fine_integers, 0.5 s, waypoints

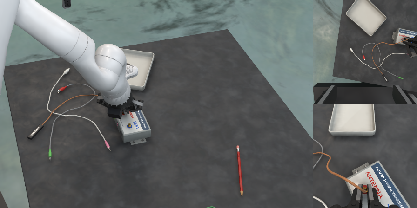R 534 -173 910, 33 38 -86, 75 -66 0, 8. L 458 39 1180, 0 0 -100, 0 -100 0, 85. Camera 37 -1129 1903, 40 63 -67, 86 -51 4
53394,-17333,90970,-25850,-11730,-7024,777,45806,3931,117980,31409,2,-3,8540

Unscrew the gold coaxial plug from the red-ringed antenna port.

53791,-17510,90983,-22414,-16282,-5954,488,45815,3928,117961,31405,5,10,8540
